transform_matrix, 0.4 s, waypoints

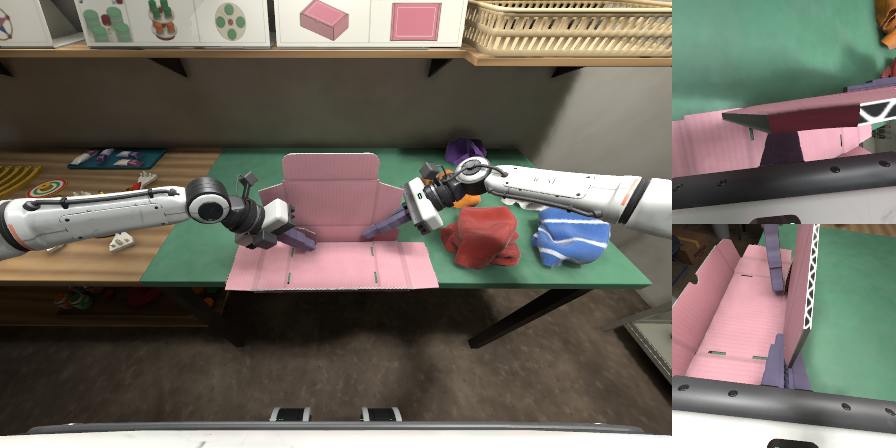R 509 -82 841, -3 77 -64, 100 1 -4, 2. L 481 67 823, 23 -56 -80, 3 -82 58, 0. Base. Head 0 49. Camera 148 0 1281, 66 0 -75, 0 -100 0
right matrix: 0.018 0.999 -0.034 0.509 0.642 0.014 0.767 -0.082 0.767 -0.036 -0.641 0.841; gripper: 0.002
left matrix: 0.973 0.034 0.228 0.481 0.159 -0.815 -0.557 0.067 0.167 0.578 -0.799 0.823; gripper: 0.000
base: 0.000 0.000 0.000
head: -0.001 0.848

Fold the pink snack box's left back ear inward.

right matrix: 0.017 0.999 -0.034 0.508 0.644 0.015 0.765 -0.082 0.765 -0.034 -0.643 0.838; gripper: 0.001
left matrix: 0.973 0.035 0.228 0.451 0.159 -0.816 -0.556 0.073 0.166 0.578 -0.799 0.869
base: 0.000 0.000 -0.001
